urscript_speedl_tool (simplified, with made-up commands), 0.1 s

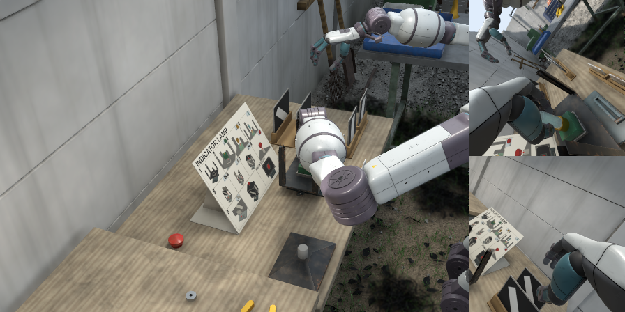R 296 932 1929, -43 90 -1, -90 -43 -1, 53, tips 22 22 153, 33 94 155, 9 95 154. L 200 1112 1616, -27 94 21, -41 9 -91, 18, tips 20 -35 153, 33 -75 155, 8 -73 155. Base. Camera 2029, -4 57 82, 100 6 0

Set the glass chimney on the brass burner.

right: speedl(in_tool([-0.009, 0.001, 0.032, 0.09, 0.08, 0.08]), a=5)
right: rq_move(143)
right: set_thumb([-0.001, 0.012, 0.000])
right: set_index([0.000, -0.016, -0.005])
right: set_middle([0.000, 0.000, 0.000])
left: speedl(in_tool([0.000, 0.000, 0.000, 0.00, 0.00, 0.00]), a=5)
left: rq_move(247)
left: set_thumb([-0.004, 0.024, 0.008])
left: set_index([0.002, -0.010, 0.003])
left: set_middle([0.001, -0.012, 0.000])
set_base([0.000, 0.000, 0.00])
